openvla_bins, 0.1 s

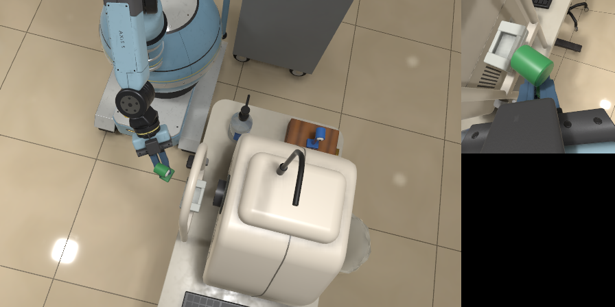R -184 46 1166, 24 83 50, -95 30 -5, 11. Camera 1355, 9 -31 -95

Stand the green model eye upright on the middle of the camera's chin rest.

129 132 118 119 129 116 0
